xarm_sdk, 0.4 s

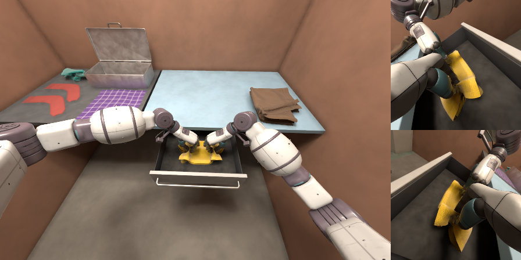R 611 -80 776, 1 1 -100, -1 100 1, 3, tips 20 48 152, 25 73 154, 5 71 154. L 612 58 774, 0 0 -100, 0 100 0, 0, tips 19 -49 152, 28 -71 155, 4 -70 154. Base. Head 3 49. Camera 208 4 1406, 66 3 -75, 5 -100 0
right.set_servo_cartesian([611.4, -80.0, 776.0, 179.6, 0.4, -179.7])
right.set_gripper_position(23)
right.move_thumb(19.8, 48.2, 152.0)
right.move_index(24.9, 72.7, 154.2)
right.move_middle(5.5, 70.9, 154.0)
left.set_servo_cartesian([612.1, 58.1, 773.8, 180.0, 0.2, -179.9])
left.set_gripper_position(3)
left.move_thumb(19.1, -49.5, 152.2)
left.move_index(28.2, -70.7, 154.8)
left.move_middle(4.3, -69.8, 153.7)
base.move(0.0, 0.0, 0.0)
head.move(2.8, 48.8)

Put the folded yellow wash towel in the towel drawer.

right.set_servo_cartesian([610.2, -78.1, 765.9, 179.6, 0.4, -179.8])
right.set_gripper_position(0)
right.move_thumb(26.1, 83.7, 134.9)
right.move_index(28.9, 48.1, 144.2)
right.move_middle(6.6, 58.5, 148.1)
left.set_servo_cartesian([611.5, 61.3, 763.7, 180.0, 0.3, -179.9])
left.set_gripper_position(0)
left.move_thumb(26.3, -85.5, 134.9)
left.move_index(29.0, -44.6, 142.6)
left.move_middle(6.2, -58.0, 148.5)
